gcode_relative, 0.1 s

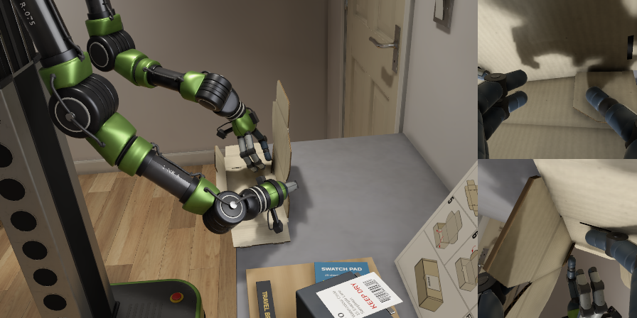R 518 -102 818, 28 83 -47, -91 8 -40, 65, tips 0 -21 147, 12 36 146, -12 86 139. L 487 34 835, 37 -30 -88, 39 91 -14, 58, tips 0 38 145, 12 -38 146, -12 -38 146. Base. Camera 454 -1041 1423, -3 88 -47, 100 -2 -9

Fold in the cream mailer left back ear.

T1 G91 G1 X-0.1 Y-0.1 Z-0.9 A0.0 B0.0 C0.0 S63.9
T1 M100 (index) 0.0 2.6 0.4
T1 M100 (middle) 0.0 -0.5 0.9
T2 G91 G1 X-5.0 Y2.6 Z11.7 A-0.5 B0.8 C1.1 S59.0
T2 M100 (thumb) 0.0 1.0 0.6
